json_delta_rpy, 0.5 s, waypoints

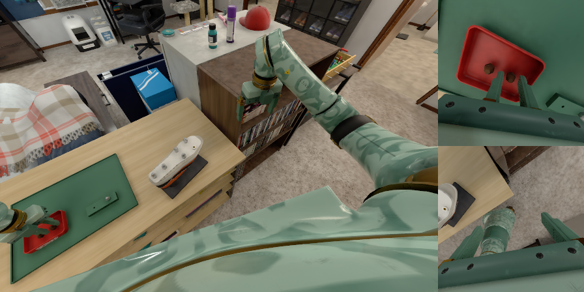R 441 -269 313, 0 0 -100, 0 -100 0, 110. L 366 573 36, 0 -1 -100, 54 -84 1, 28. Base. Camera 91 -22 712, 53 -17 -83, -31 -95 0

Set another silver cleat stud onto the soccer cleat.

{"right": {"position": {"x": -0.2, "y": -0.2, "z": 0.4}}, "left": {"position": {"x": 16.4, "y": -65.2, "z": 43.3}, "rotation": {"roll": 0.6, "pitch": 0.2, "yaw": -4.8}}}
